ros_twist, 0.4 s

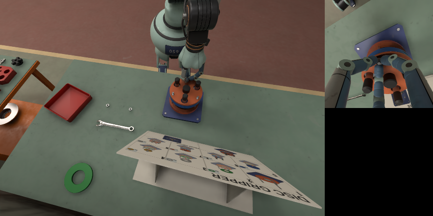R 409 18 124, 0 0 -100, 93 37 0, 8, tips 0 -12 146, 10 6 146, -10 6 146. Base. Camera 817 -82 614, -48 -1 -88, 1 100 -2

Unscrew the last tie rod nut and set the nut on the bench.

twist: {linear: {x: 0.000, y: 0.001, z: 0.000}, angular: {x: 0.00, y: 0.00, z: 1.96}}
gripper: {position: 0.000}
thumb: {thumb_x: 0.000, thumb_y: 0.000, thumb_z: 0.000}
index: {index_x: 0.000, index_y: 0.000, index_z: 0.000}
middle: {middle_x: 0.000, middle_y: 0.000, middle_z: 0.000}
cmd_vel: {linear: {x: 0.000, y: 0.000}, angular: {z: 0.000}}
